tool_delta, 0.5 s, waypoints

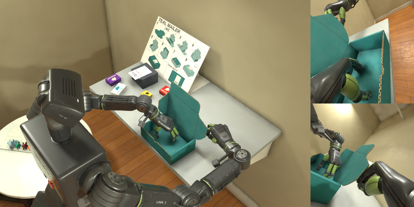R 224 1118 943, -32 69 65, -30 -73 62, 0, tips 15 41 124, 23 50 125, 6 50 125, -10 41 60, -21 40 54. L 34 1230 1010, 1 100 0, -96 0 26, 58, tips 15 -9 124, 24 -82 125, 6 -82 125, -10 -40 66, -21 -39 60. Base. Camera 2047, -1 70 71, 100 1 0

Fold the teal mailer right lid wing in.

R557503492497483516500t500503499i499498499m500498499r500500500l501500500 L500504515498500500501t499496501i500494501m500496502r500500500l500500500 B500500500
